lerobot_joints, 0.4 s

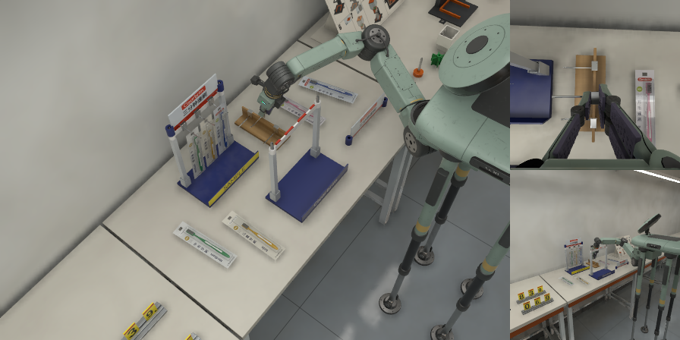R joints 30 111 -79 101 -87 92 73, 740 195 107, 34 -2 -94, 1 -100 3, 12. Torso joints 582. Base. Camera -109 1137 1611, 39 -40 -83, -77 -63 -6
{"j1.pos": 29.6, "j2.pos": 110.7, "j3.pos": -78.6, "j4.pos": 101.4, "j5.pos": -87.0, "j6.pos": 92.2, "j7.pos": 72.9, "grip.pos": 10, "t1.pos": 581.7, "forward.pos": 0.0, "left.pos": 0.0, "turn_left.pos": 0.0}

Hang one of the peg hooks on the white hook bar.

{"j1.pos": 37.2, "j2.pos": 112.7, "j3.pos": -65.9, "j4.pos": 105.8, "j5.pos": -83.1, "j6.pos": 93.0, "j7.pos": 54.2, "grip.pos": 0, "t1.pos": 582.8, "forward.pos": 0.1, "left.pos": -0.1, "turn_left.pos": 0.0}
